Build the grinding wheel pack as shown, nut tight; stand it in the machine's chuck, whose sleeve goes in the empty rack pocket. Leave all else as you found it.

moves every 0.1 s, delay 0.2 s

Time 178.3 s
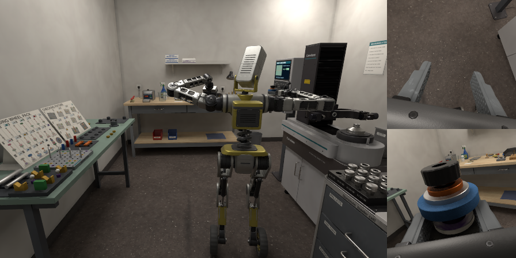C516 R662548697439500579579500561051e713556584 L540563687525582552590500457058e462536630

B500500486
B500500472
R501496497 L501499498 B500500459
L501499499 B500500447
R501496498 B499500438
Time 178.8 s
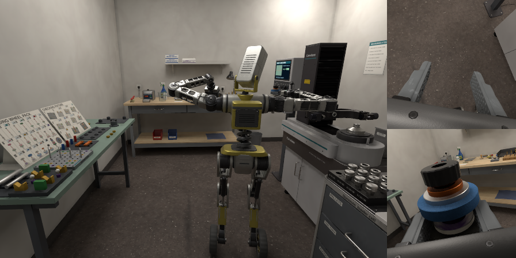C516 R673548689447500585585500553051e713556574 L550563690530582549586500449058e466536638

B499500431
B500500426
B500500424
L500500499 B500500425
B500500429
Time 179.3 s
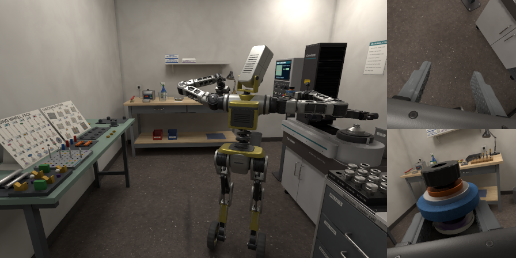C516 R697548661471500596596500529051e705556540 L579563695541582540569500428058e483536667

B500500436
B500500444
L498500500 B500500455
B500500467
R498496501 B500500481
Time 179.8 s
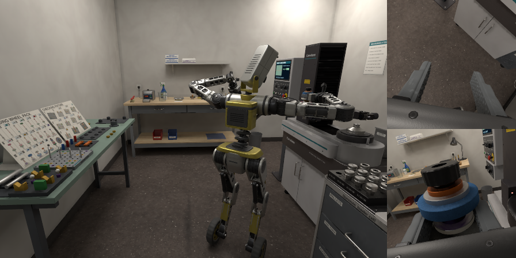C516 R710548635491500600600500509051e692556514 L602563693549582530553500415058e504536687

L498499500
R498496502 L497499500
R498495501
hold
hold
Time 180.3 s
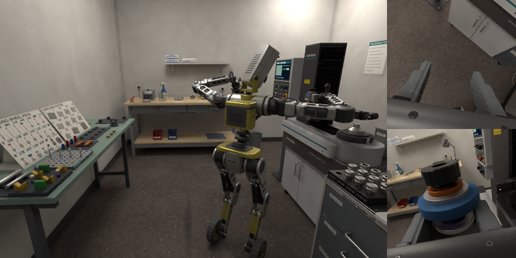C516 R711548633493500600600500507051e690556511 L604563693550582529551500414058e507536689

L499500500
hold
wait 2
R496497501500497500500
R493497502500492500500
R490496503501487500500
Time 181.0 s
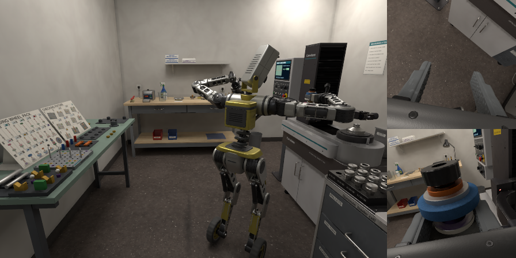C516 R711548633492501600600500508051e690556511 L604563693550582529551500414058e507536689

R488495504501484500500
R485496505501482500500
R485496505501481500500
R485496504501481500500
R486496503501481500500
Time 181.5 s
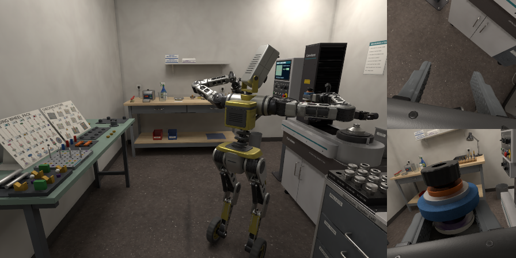C516 R705548635466500594594500534051e696556519 L604563693550582529551500414058e507536689

R486496503501481500500
R486496503501482500500
R488496503500484500500
R491496502500488501500
R495495501501494501500
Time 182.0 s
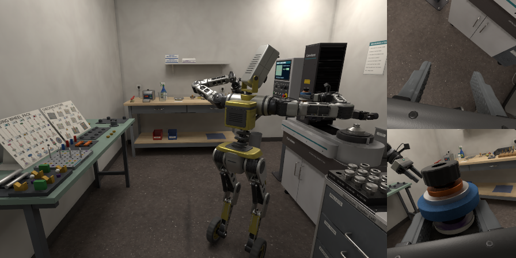C516 R699548637436500577577499564051e703555531 L604563693550582529551500414058e507536689

R497495500501498500500
hold
R499496499
hold
hold
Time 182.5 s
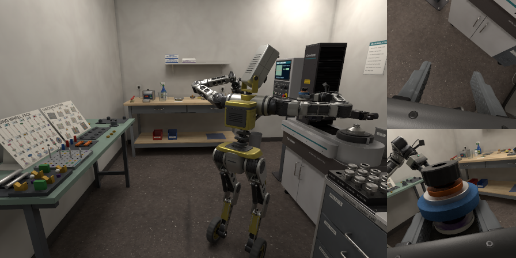C516 R697548638430500571571500570051e704555534 L604563693550582529551500414058e507536689

hold
B501500499
B504500492
B510500481
B516500469
R501497499500500501500 L501500500 B522499458
